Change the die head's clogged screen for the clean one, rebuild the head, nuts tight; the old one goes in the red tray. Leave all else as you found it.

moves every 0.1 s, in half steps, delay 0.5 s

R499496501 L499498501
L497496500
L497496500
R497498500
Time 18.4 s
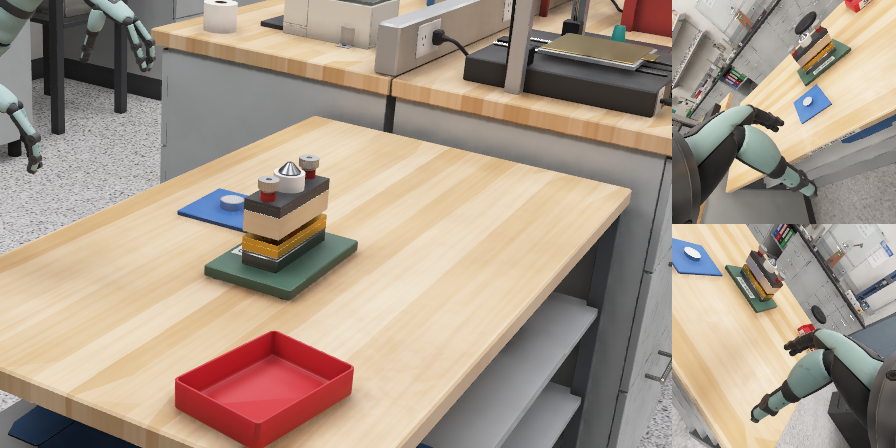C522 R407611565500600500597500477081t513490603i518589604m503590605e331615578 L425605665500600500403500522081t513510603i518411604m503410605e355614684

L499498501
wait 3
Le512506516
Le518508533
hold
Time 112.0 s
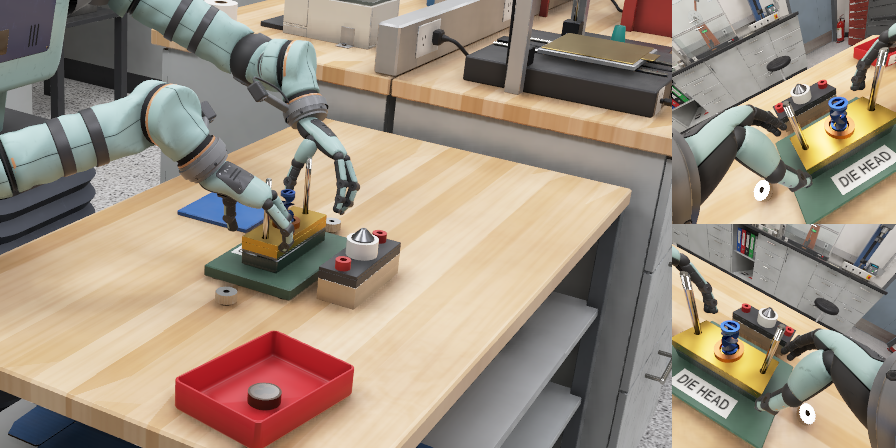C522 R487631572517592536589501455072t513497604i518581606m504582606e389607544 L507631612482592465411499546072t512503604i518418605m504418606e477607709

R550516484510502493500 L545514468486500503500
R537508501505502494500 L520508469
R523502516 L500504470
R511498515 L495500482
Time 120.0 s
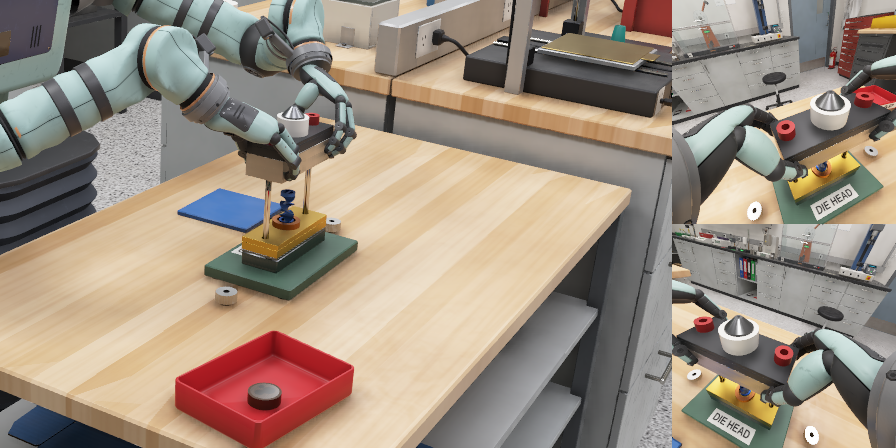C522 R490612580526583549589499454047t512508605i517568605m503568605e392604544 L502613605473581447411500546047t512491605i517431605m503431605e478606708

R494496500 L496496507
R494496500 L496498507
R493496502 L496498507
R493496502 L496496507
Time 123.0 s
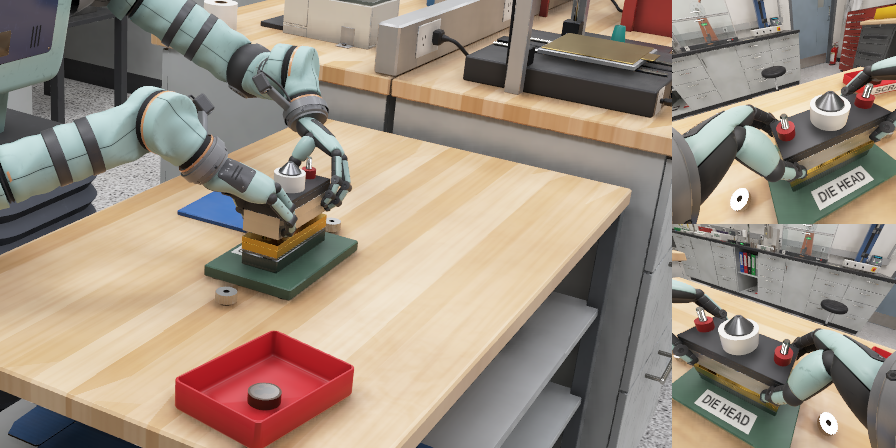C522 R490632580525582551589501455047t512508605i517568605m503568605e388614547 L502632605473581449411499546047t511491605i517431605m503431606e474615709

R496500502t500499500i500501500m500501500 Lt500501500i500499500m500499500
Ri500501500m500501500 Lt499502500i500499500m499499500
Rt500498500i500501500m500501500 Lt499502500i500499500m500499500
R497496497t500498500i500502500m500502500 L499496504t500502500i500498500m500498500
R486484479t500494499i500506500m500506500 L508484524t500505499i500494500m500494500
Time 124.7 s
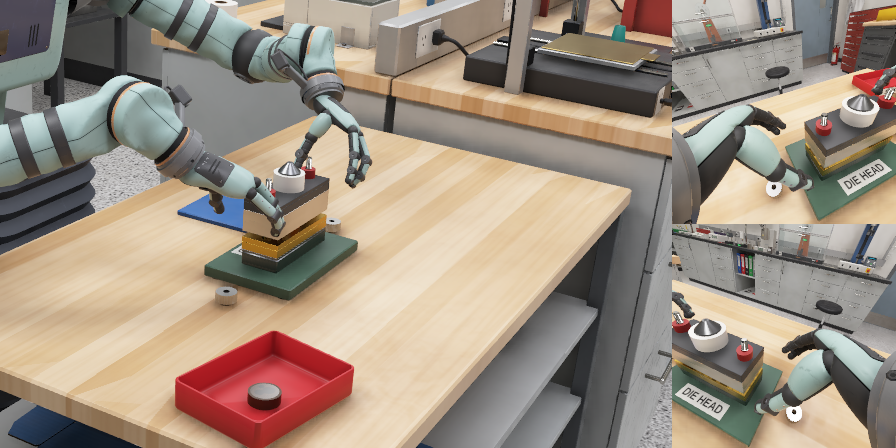C522 R484626569525582551589501454073t512497604i518582606m503582606e381610541 L508626616473581449411499546072t512503604i518419605m504418605e475611718

Lm502522467
Lm501507482
Lm500502494
Lm500500496
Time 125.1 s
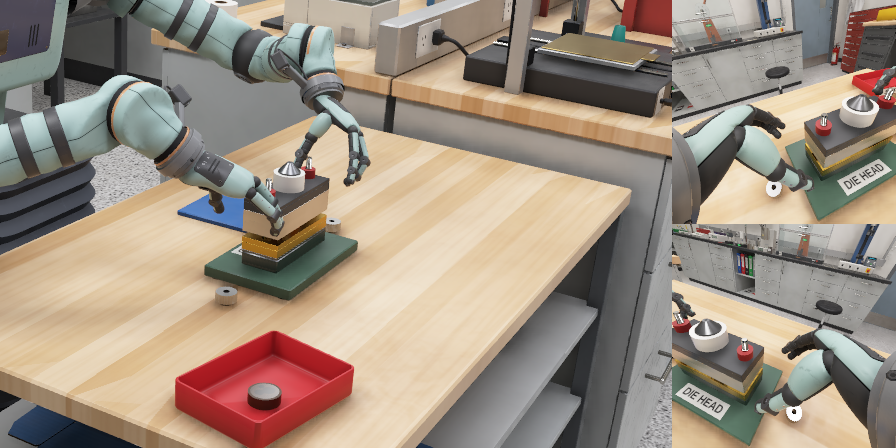C522 R484626569525582551589501454072t512497604i518581606m503582606e381610541 L508626616473581449411499546065t512506604i516414605m503441598e475611718

R499496501
hold
Ri499502500m500495499 Lm500500499
Rt501497500i498504499m500479493
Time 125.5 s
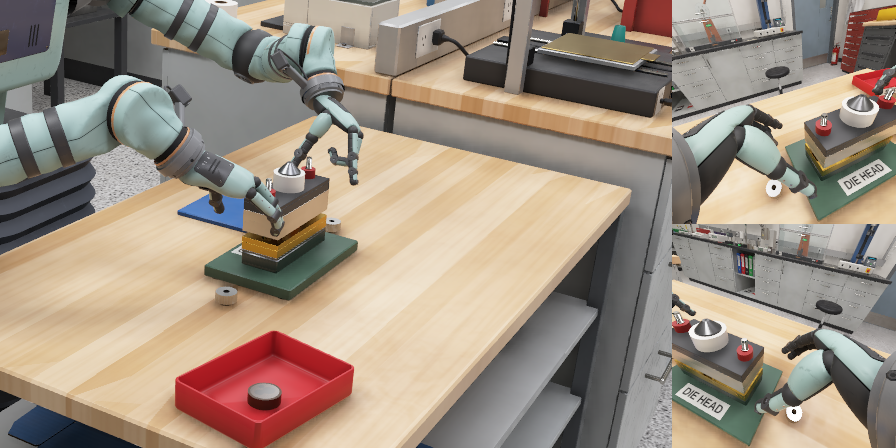C522 R484626569525582551589501454072t512497604i518581606m503582606e381610541 L508626616473581449411499546059t512510603i513413604m505464566e475611717

Rt500495500i496506499m501462477
Rt500494499i496506498m502463464
Rt500495499m502476465
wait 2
Ri500503499m500499497
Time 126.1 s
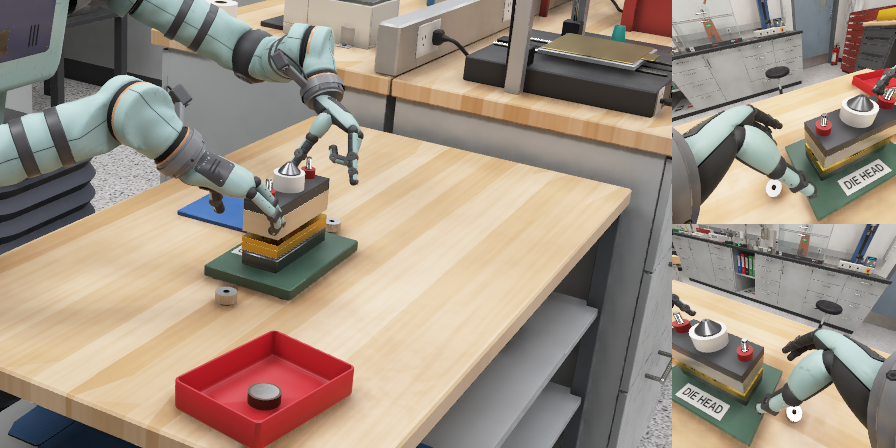C522 R484626569525582551589501454069t512495604i516584605m503568602e382610541 L508626616473581449411499546060t512510603i513413604m505463563e475611718

Rt500503501i500497501 L499496501t501498501i500503501
R497498497494494500500t500508501i500491500m500500499 L499496504504504496500t501492501i500508501
R496500496487488502500t500512501i500488500 L502498507508510491500t500489501i500512501
R494500495482482502500t500512501i500490500 L503500508512516487500t500488501i500510500
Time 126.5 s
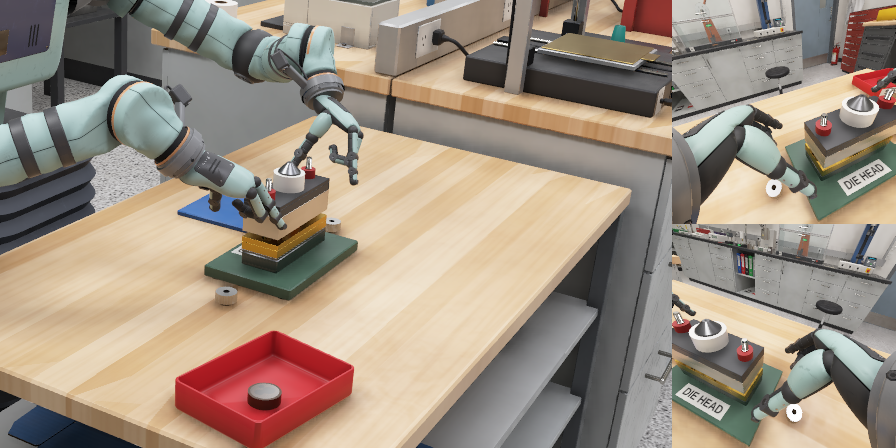C522 R484626569525582551589501454060t512489603i513586605m505537564e382610541 L508626616473581449411499546060t512510603i513413604m505463563e475611718

R494500492479478502500t500512500i500496500 L503502508516518485500
R494500492478476504500t500510500i500495500 L502502510518518484500t500494499i500506499
R494502492478476504500t500504500 L502500510518520484500t500497498i500502499
R494502492476476502500t500503500i500496500 L503502511518520484500t500494499i500504500
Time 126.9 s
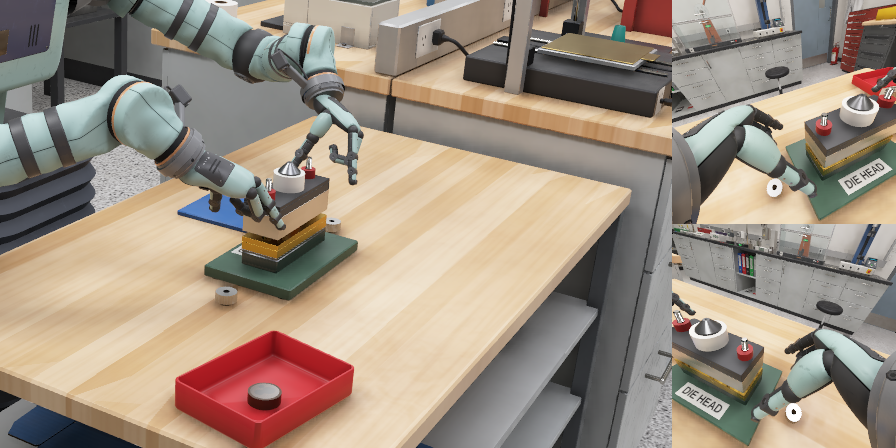C522 R484626568523584549590500457051t513494604i513579606m505536563e382609541 L508626617473583451412500548053t513507604i513419606m505463563e476610718

R493504490476474502500t500504500i500495500 L505504510519520482500t500497500i500505500
R493504493476476502500t501519497i501482497m500500498 L502504507519520482500t501482498i502521497m500500498
R494504495476476502500t500501500i499500500m500501500 L500502508518520484500t500498500i500501500m500501500
R494504495476476505500m500500501 L500504508518520484500i499495500
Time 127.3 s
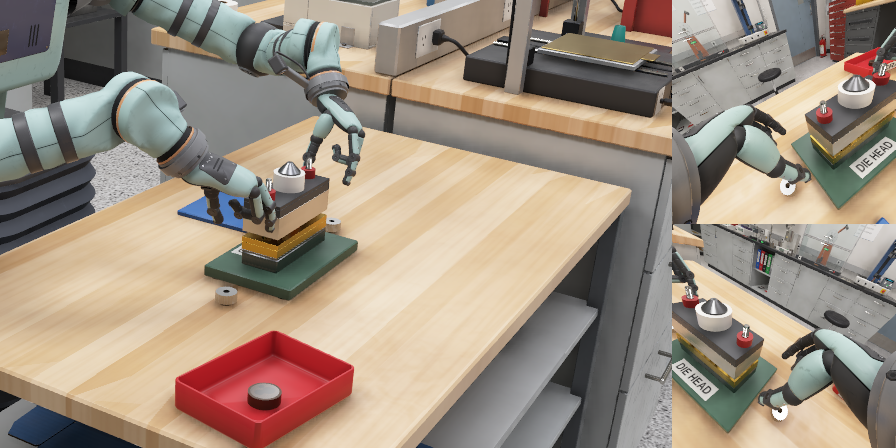C522 R482627566514591538596497473034t513508605i513571605m505536562e383606540 L509628619478591465420503560037t513495605i513429606m505463563e477606717

R494504495476476505500i499509501m500500501 L500506506518520484500m500500501
R496506496476476502500i500504500 L500506506518520484500
R494510497479478502500 L499510507515518484500
R493524493487486502500 L500524508509510490500
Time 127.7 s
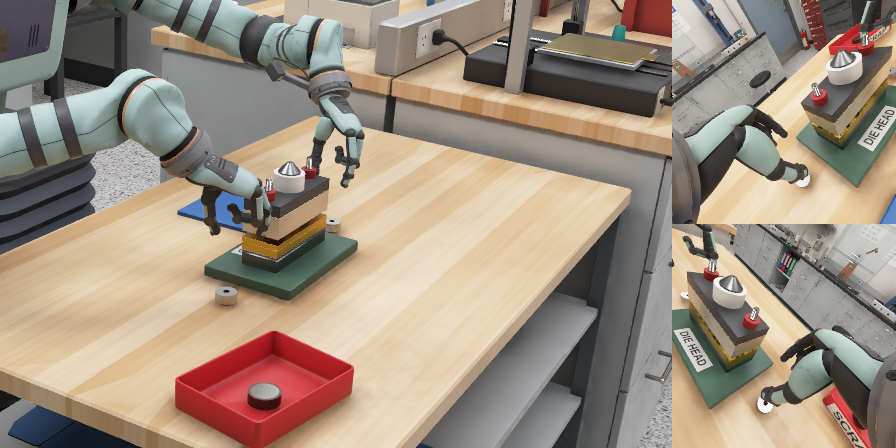C522 R481629564506597522600495493018t513517604i513560604m505536562e385604540 L511629621486597482431503572020t513485604i514441605m505463562e479603715

R493538490494494500500 L503540511
R494540495497498500500 L502540507500502500500
R497532500 L500530503
R499518501 L499516501
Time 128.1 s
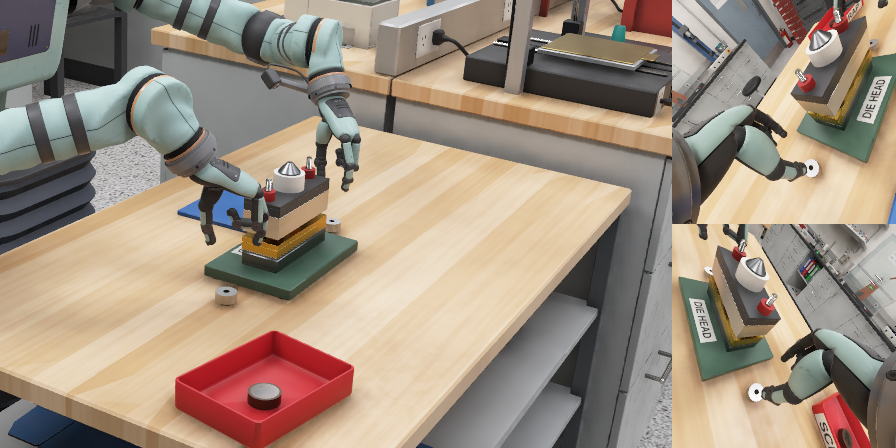C522 R480632562501600505599499512029t512511605i512568605m505537563e386602540 L512632623497600497443501582029t513489605i513432605m505463563e480602714

hold
hold
hold
hold
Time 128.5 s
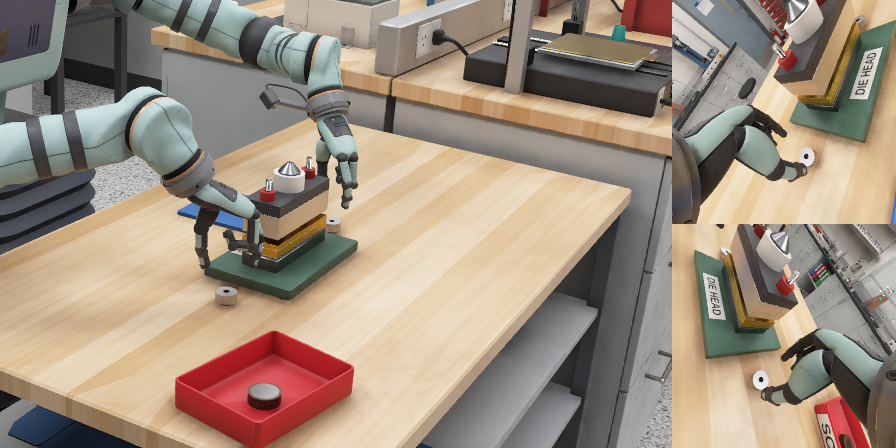C522 R479640560500600500599500517030t512510605i513569605m505537562e385606541 L512640625500600500446500584029t513489605i512432605m505463563e478606715

hold
hold
hold
R500496500
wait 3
R496508502t500506500i500495500 L497510503t500494500i500505500
R496520502 L497522503501500499500
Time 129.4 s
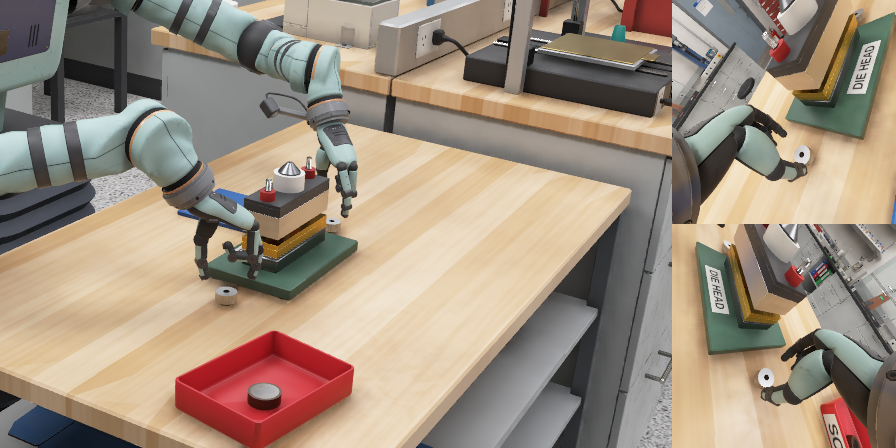C522 R479642560500600500599500517030t512510605i513569605m505537562e385606541 L512641625500600499446500584029t513489605i512432605m505463563e478606715

R497524500t500506500i500495500 L497524503t500494500i500505500
R497524500t500505500i500495500 L499522504t500495500i500505500
R496518502t500504500i500495500 L499518501t500496500i500505500
R496512502t500504500i500495500 L499512501t500496500i500505500
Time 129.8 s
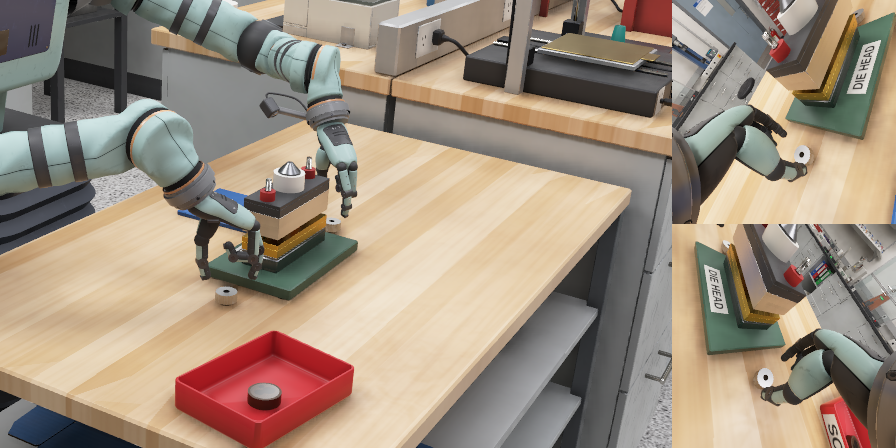C522 R479643560500600500599500517029t512511605i513568605m505537562e385607541 L512643625500600499446500584028t513489605i512432605m505463563e477607715

Rt500505500i500495500 Lt500496500i500505500
R499500501t500505500i500495500 L497500503t500496500i500505500
Rt500505500i500495500 Lt500495500i500505500
Rt500502499i500498499 Lt500498500i500501500
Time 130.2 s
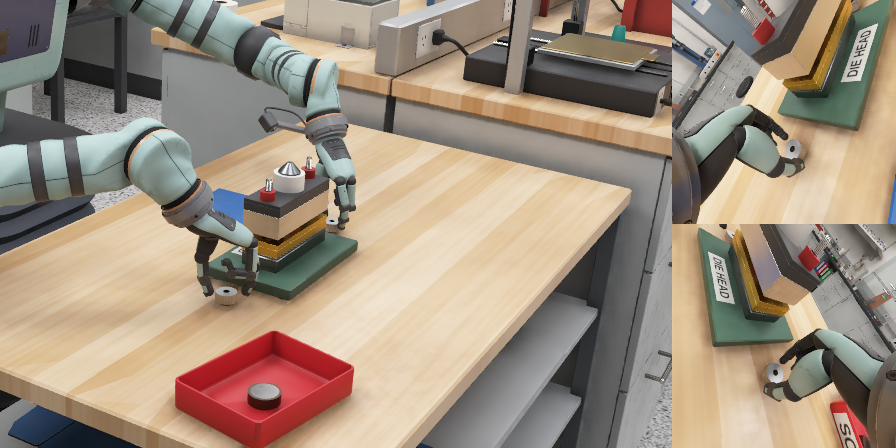C522 R479648560500600500599500517019t513518605i513561605m505537562e384610542 L512648625500600500446500584018t513482605i513439605m505463563e476609715

Rt501506498i501493498m500500499 Lt500496499i501505499m500500499
Rt501511497i502489497m500500497 Lt500491497i501509497m500500497
Rt501513497i502488497 Lt501488496i502513496
Rm500500497 Lm500500497
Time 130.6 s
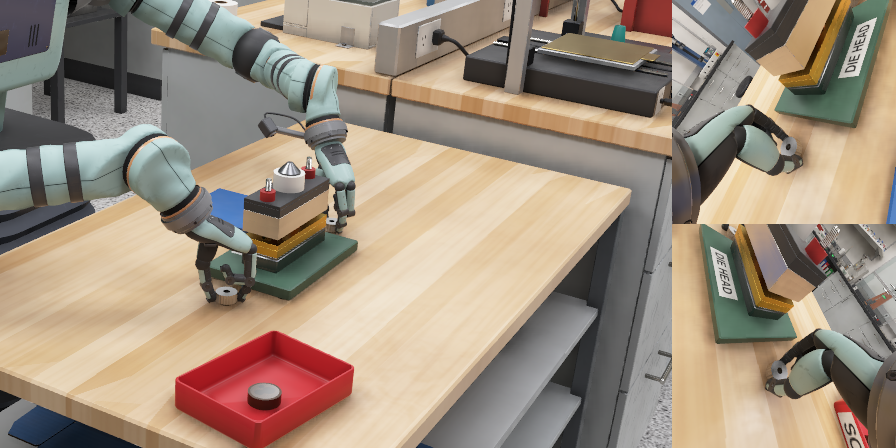C522 R479649560500600500599500517013t513522605i512557606m505537562e384610543 L512649625500600500446500584013t513479605i513443606m505463563e476610715

Rm500500497 Lt501487497m500500497
hold
R499494501i501488497m500500497 L499494501m500500497
R499488501500498500500 L499488501500498500500
R499482501500496500500 L499482501500496500500
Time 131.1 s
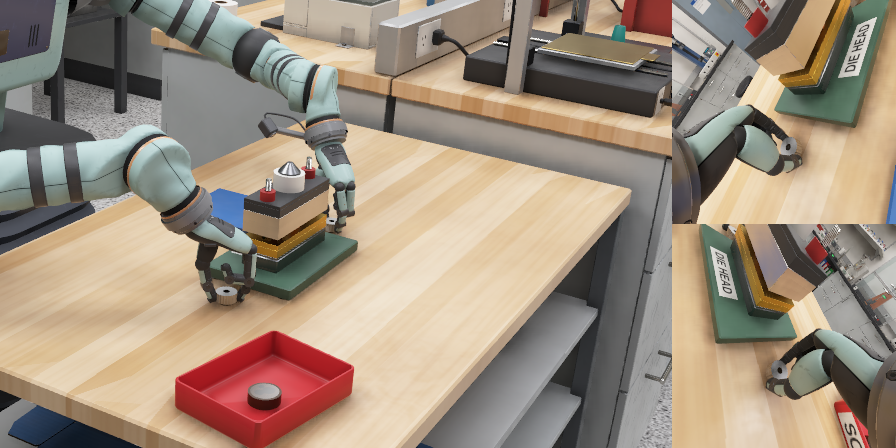C522 R479649560500600500599500517011t513523604i513556605m505537560e384610543 L512649625500600500446500584011t513478604i513444605m505463560e476610715

R497478500499496499500m500500498 L499478501500496500500t501488497m500500498
R499476501500496500500 L497478500500496500500
R499474501500496500500 L497474500500496500500
R499468501500494500500m500501498 L499468501500494500500m500499498
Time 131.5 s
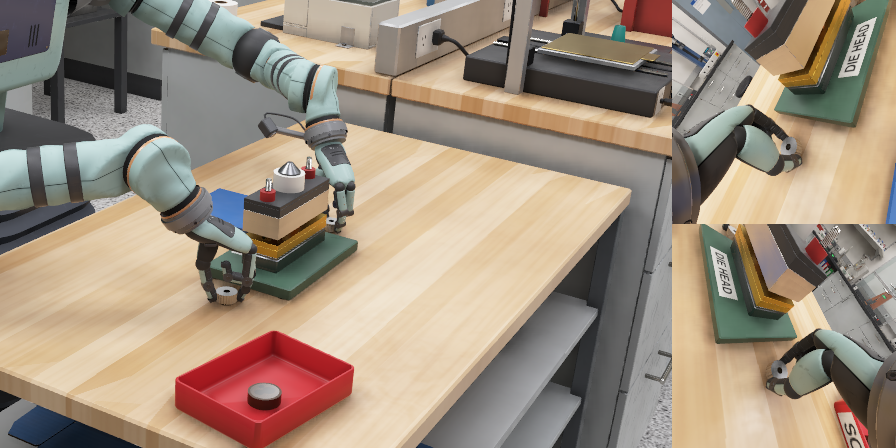C522 R479649560500600500598500517011t513523605i513556605m505537556e384610542 L512649625500600500446500584011t513478604i513444605m505463557e476609715

R497448503500490500500 L499448501500490500500
R499424501500486500500 L497426500500486500500
R497406500500482500500 L497406500500482500500
R497396503500480500500 L496394499500480500500
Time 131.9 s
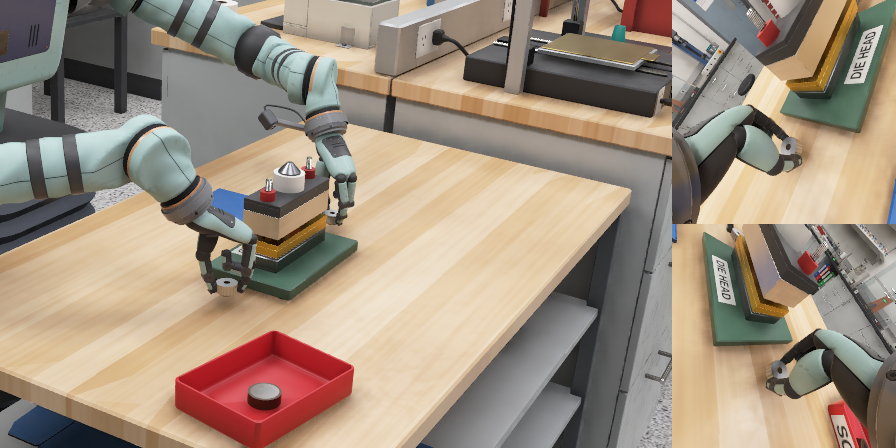C522 R479645560500600500598500520011t513523605i513556605m505537554e384608541 L512645625500600500443500582011t513478604i513444605m505463555e477607715

R503394514500478500500 L491394489500478500500
R513402528500476500500 L485404475500478500500
R526434554500478500500 L471434449500478500500
R537468575500482500500 L461466427500480500500
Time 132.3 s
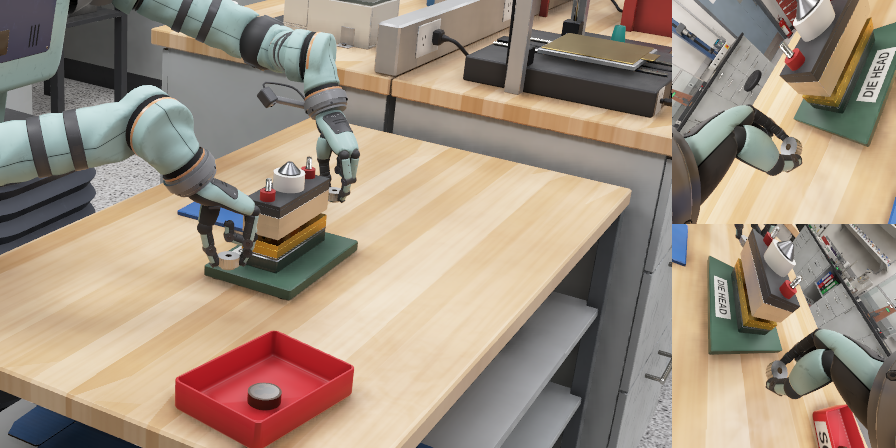C522 R479632560500600500596500529012t513523605i512556605m505538553e386600539 L513632625500600500436500577012t513478604i513444605m505462553e480600714

R537488575500486500500 L461488427500486500500
R530498562500490500500 L468498441500490500500
R516510542500494500500 L476508464
R505516521 L487516485499498499500
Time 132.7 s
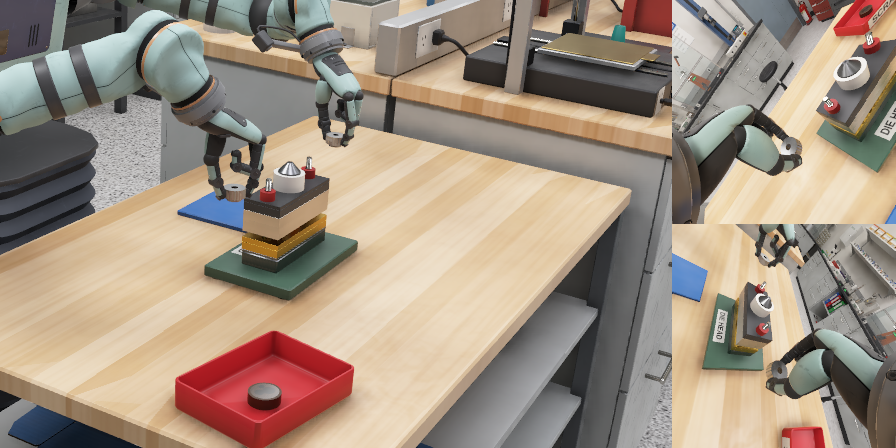C522 R481611564500600500589500545012t513523605i512556605m505538553e395589540 L510611621500600500424500565012t513478604i513444605m505462553e483588705

R500510508501498499500 L494512497
hold
hold
L499496501
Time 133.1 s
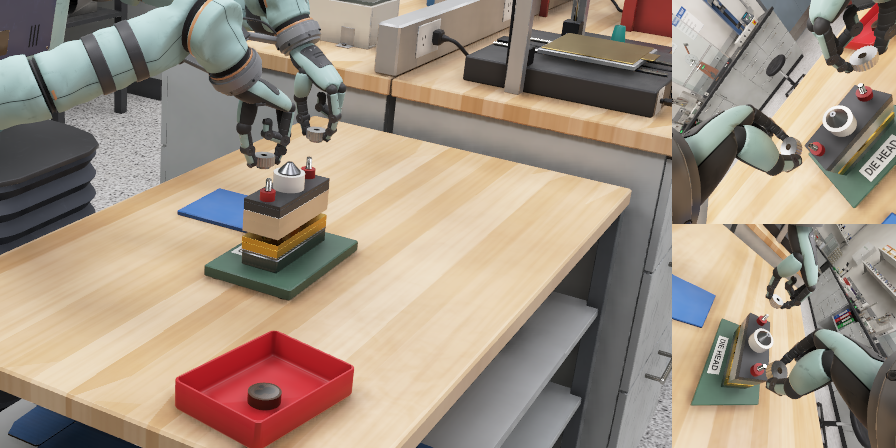C522 R489610579499600500584501554012t513523605i512556605m505538553e404589547 L503610606500600501418499557012t513478604i513444605m505462553e482585691

hold
hold
R497502500 L497500503t502488497
R497506500 L499504504
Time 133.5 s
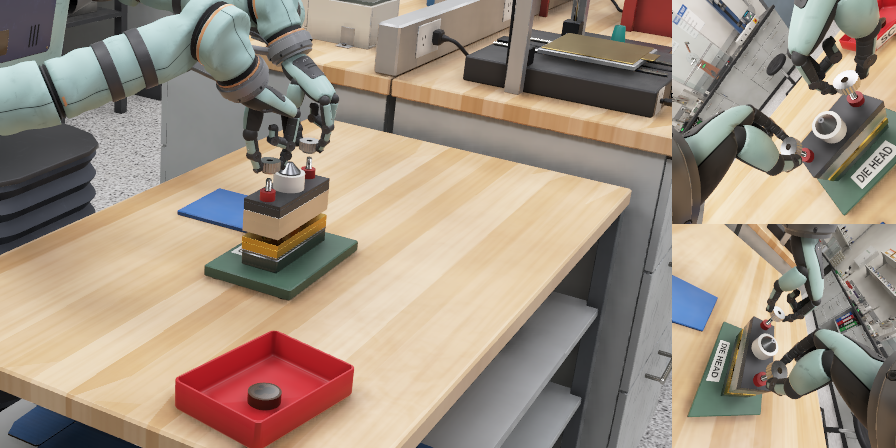C522 R489612580500600500584500555012t513523605i512556605m505538553e404590548 L502612605500600500417500556012t513478604i513444605m505462553e481587691

R497508500 L500508503
R499508501 L499508501
R499508501 L497510503
R497508503 L497510503
R497508503 L499508501
R499506501500508500500 L499504501500506500500
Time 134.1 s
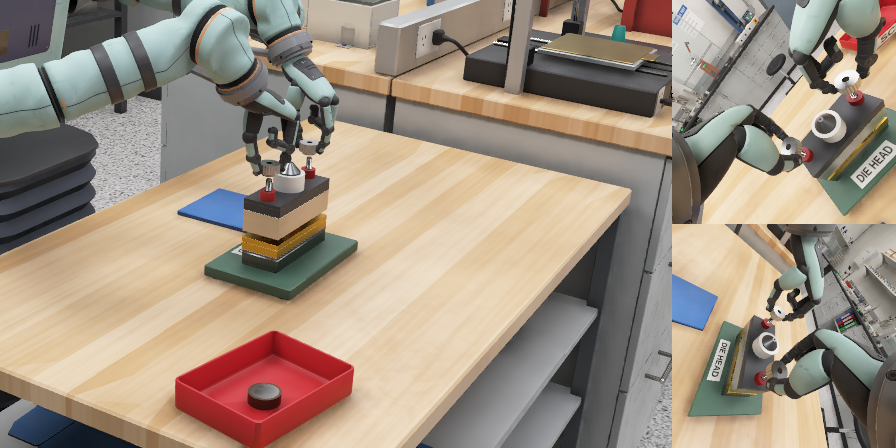C522 R489614580500600500584500555012t513523605i512556605m505538553e404591547 L502614605500600500417500556012t514478604i513444605m505462553e481588691

R497502500500546500500 L496500502500544500500
R496498502497584500500e491494492 L496498502500584500500
R497496503499600499500 L497496503500602500500
R497496503501598499500 L497496503500598500500
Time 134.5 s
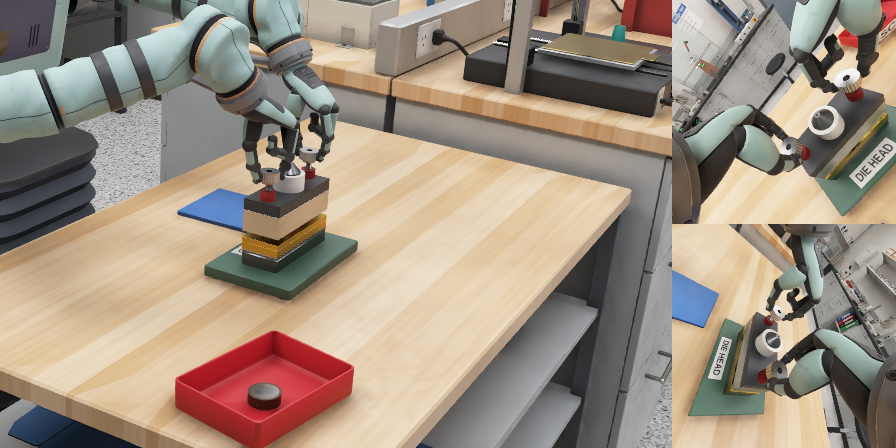C522 R489616580500600500584500555012t513523605i512556605m505538553e403593548 L502616605500600500417500556012t514478604i513444605m505462553e481589691

R499496501501560499500 L497496500497560500500
R499496501499520499500 L497496500497520500500
hold
hold
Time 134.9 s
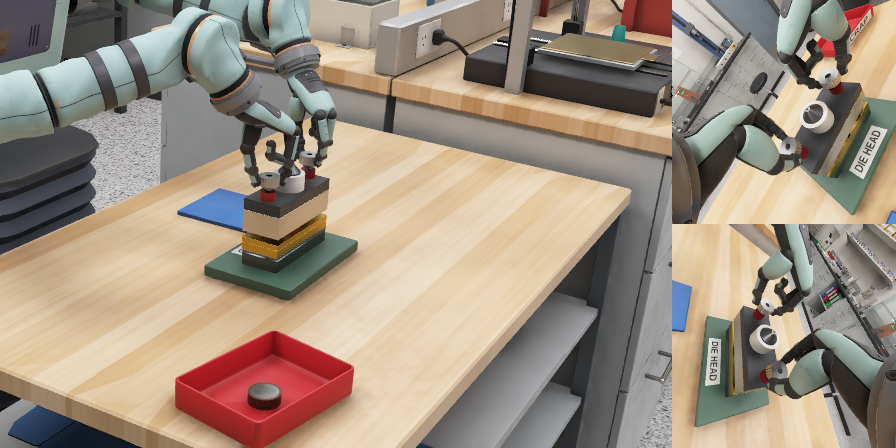C522 R489617580499600499599501514012t512523605i513556605m505538553e402591546 L502617605500600501448499585011t514477604i513444605m505462553e481592696

hold
R497498500t501506499i501494499 L496498502t500494499i501506499
R497500500t500501500i500499500 L496500502t500501500i500501500
Rt500499500i500501500 Li500499500
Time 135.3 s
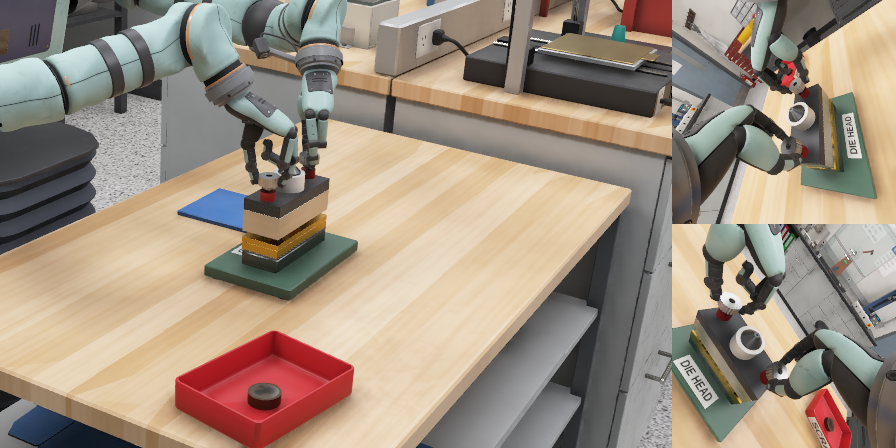C522 R490617580501600500597499478012t511522605i513556605m505538553e404589547 L502617605500600500483500598011t514477604i513444605m505462553e481593696

R499500501501498501500t500498500i500502500 L499500501500498500500t500502500i500499500
R499502501501484501500t500498500i500502500 L500500500500484500500t500502500i500498500
R494500500500470500500t500497500i500503500 L497500500500470500500t500503500i500498500
R484496491499464499500t501492500i500508500m500499504 L482498508500464500500t500509500i500492500m500501503
R474496484500464500500t501490500i500510500m500500505 L467496518500464500500t499510500i500491500m500500505
R471496481500468500500i500508500m500500506 L463498526501468499500m500500505
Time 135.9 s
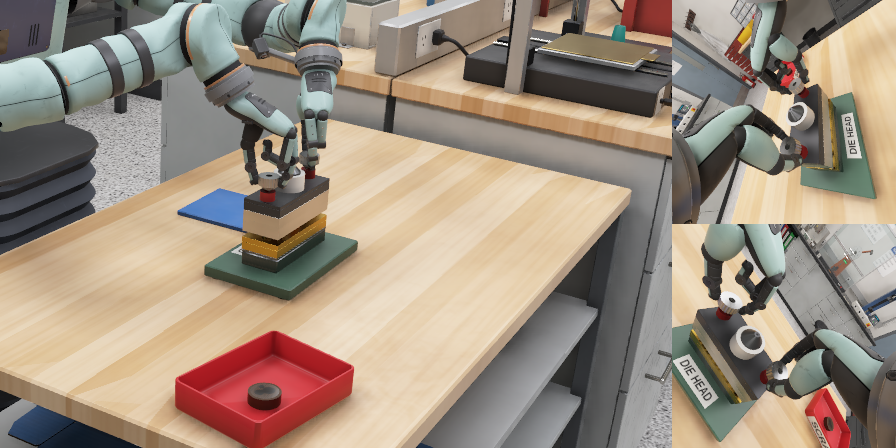C522 R489617580500600500598500478014t511521605i513557606m505538553e404589547 L502617605500600500482500598014t514478605i513442605m505462553e481593696

R471498481500474500500i500504499m500500505 L467498530500474500500i500498500m500500505
R470496489500486500500m500500504 L482496535501486501500i501503500m500501504
R470496500t501500500m500499503 L496496537i500507500m500501504
R475496510i502496500 L514498535500498500500i499508500
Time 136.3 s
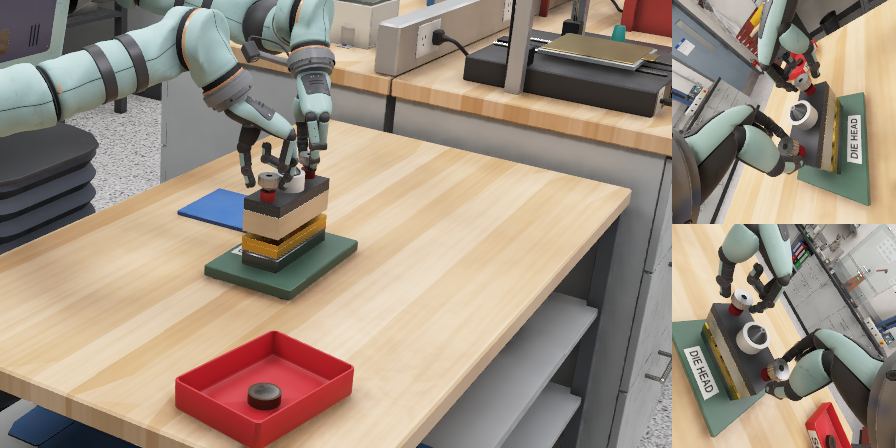C522 R488618579500600499600500500022t512516605i512564606m505537555e399591544 L500618606500600500461500592022t514484605i512436605m505463554e482593699

R479498516 L529498527i498508500
R488500522i502496501m500500501 L536500511i497503499
R497500524 L536504493i497499500
R502502524 L527504479i497495500
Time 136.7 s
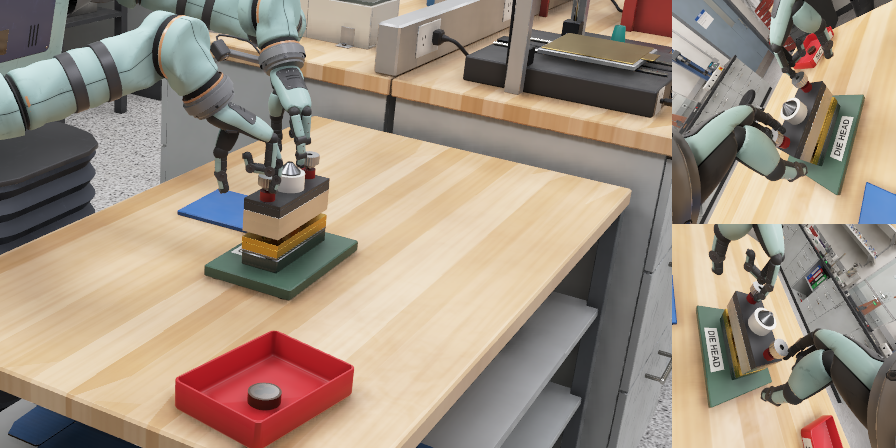C522 R481618574500600500599500516033t512510605i512573605m505537561e393592540 L494618611500600500448500585033t513490605i515425605m505463560e482592705

R507502522 L514504470i497491501
R514502518i501503500 L497502468i498489500
R519500512i501505500 L482498470i499490500
R521500506i500507500 L471496481i500495500
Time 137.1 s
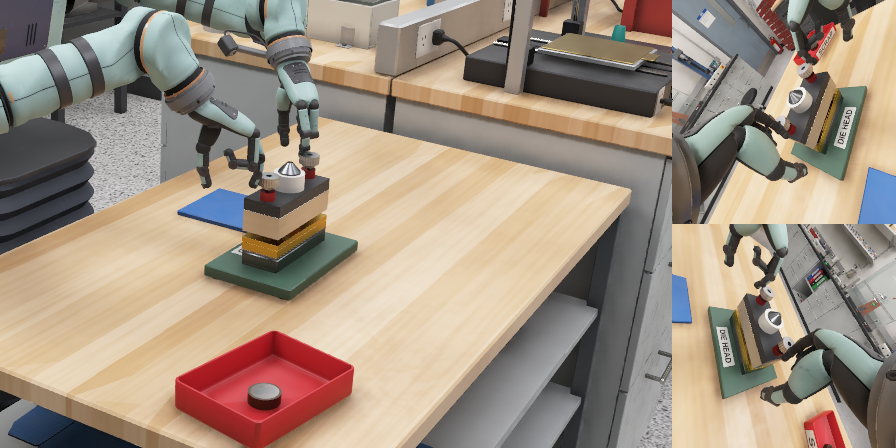C522 R477617578501600499599499515029t513510605i512567605m505536562e392592539 L499617615501600499447501585026t513490605i514440605m505464562e482592706

R523498499i499508500 L466496496
R521496489 L472496510i502503500
R519496482i499506500 L477498519i502506500
R510496474i498503500 L487498526i502510501
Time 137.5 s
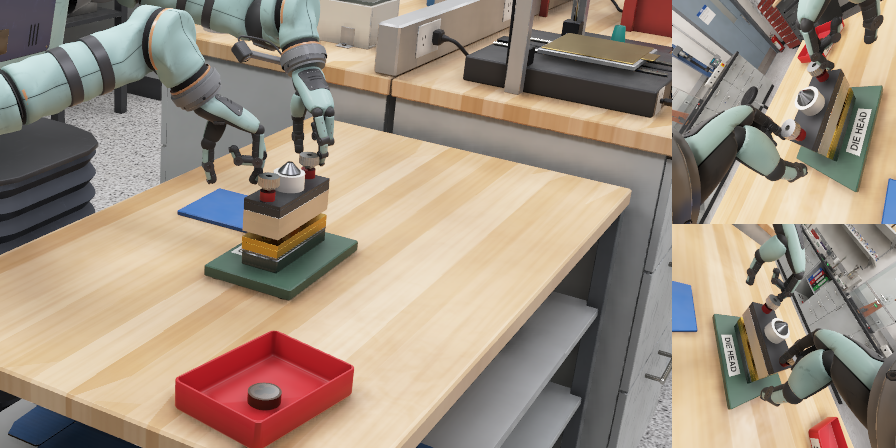C522 R480618582500600500599500516027t513510605i514563605m505536563e395592542 L502618610500600500446500584030t513490605i511430605m505464562e482592700

R499496472 L497496530i500513501e499508521
R489496476i497496500 L508496529i499514500
R481498485i498494500 L521498527i498513500
R476498494i498492500 L529500519
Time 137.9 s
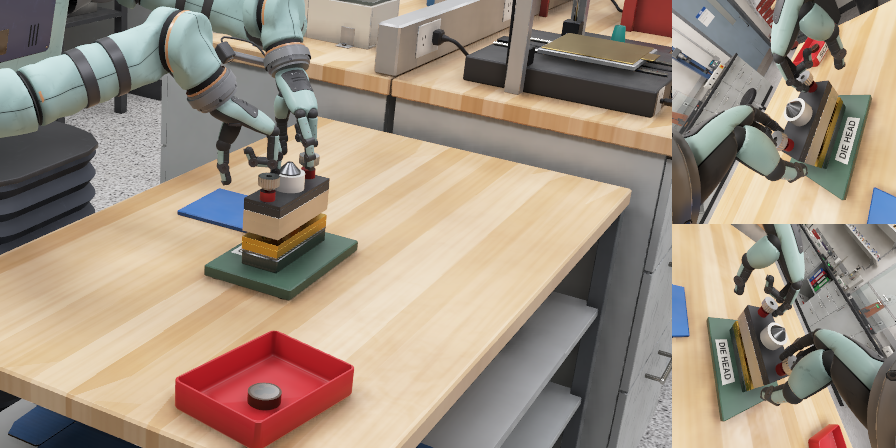C522 R484618582500600500599500516031t513510605i515571606m505536563e398592544 L496618609500600500447501585035t513490605i512421604m505464562e482592702

R473498503i500492500 L530502506i498501500
R475498512i502491500 L527502492i497498500
R478500521i502491500 L520500481i497494500
R487500529i502495500 L512500475i497490500
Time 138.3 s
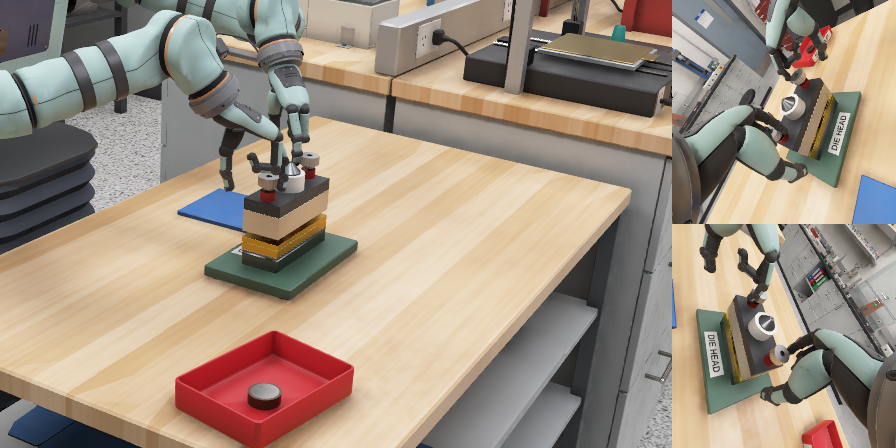C522 R483618576500600500599500516033t513510605i512575605m505536563e395592541 L495618614501600500448501585029t513490605i515434605m505464562e482593707

R498500528 L503502473i498488501
R510500525i502502501 L490500472i499488500
R518500519i501504501 L479498475i500491500
R523498510i501507501 L471496487
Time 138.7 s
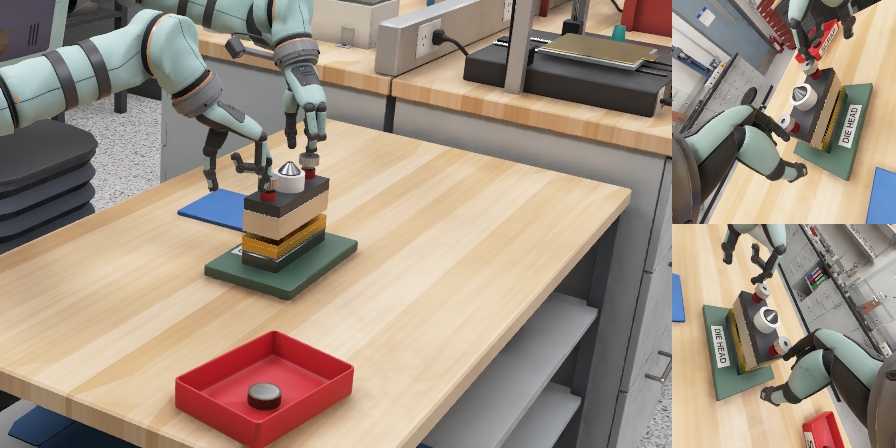C522 R478618576501600500599500515029t513510605i511567605m505536563e391592539 L501618614501600500447501585024t513490605i513443604m505464562e482593705

R527498503i500509500 L470496500i502501500
R528498493i499511500 L476498511i502503500
R523498481i498511500 L482498519i502507501
R513498471i497510500 L490498526i500508501
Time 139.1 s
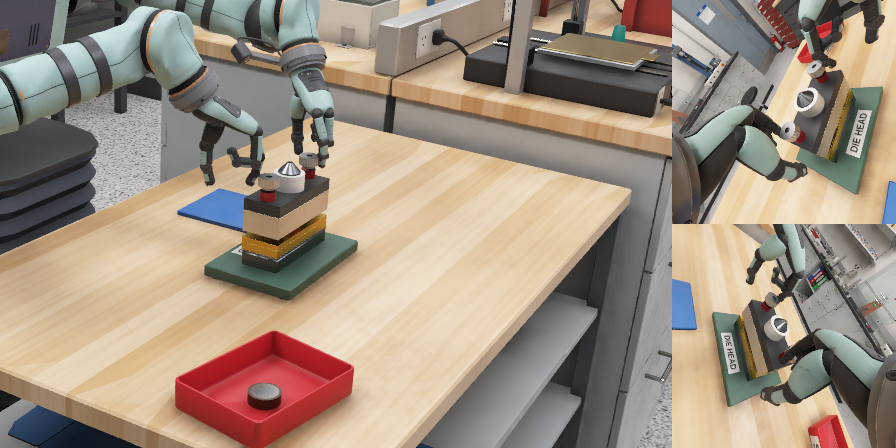C522 R479618582500600500599500516026t513510605i513560605m505536563e395592541 L501618609500600500446500584031t513490605i510428605m505464562e482593700

R501498469i496504499 L497498527i499511501
R488496475i497499499 L508498529i498512500
R481496485i498497500 L518498528i497512500
R488498495i500496500 L518498522i496508499
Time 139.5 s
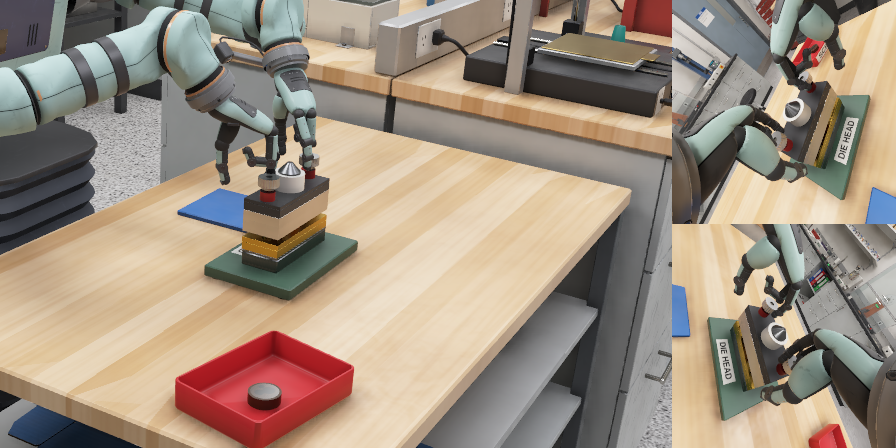C522 R484618582500600500599500517028t513510605i516566606m505536563e398592544 L495618609500600500447501585034t513490605i513423605m505464562e482593701

R499498501i500495500 L510502509i497502500
Ri501494500 Li498499500
Li500495500
Ri502496501 Li500493500
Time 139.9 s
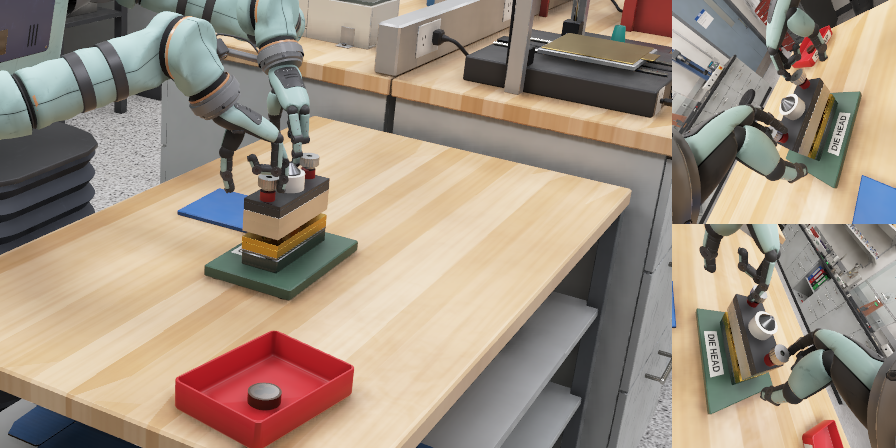C522 R483618575500600500599500516033t513510605i512575605m505536563e395592541 L495618613501600500448501585029t513490605i516433606m505464562e482593707

Ri502495501 Li500492500
Li500492500
Ri502494500 Li500491500
Li500490500
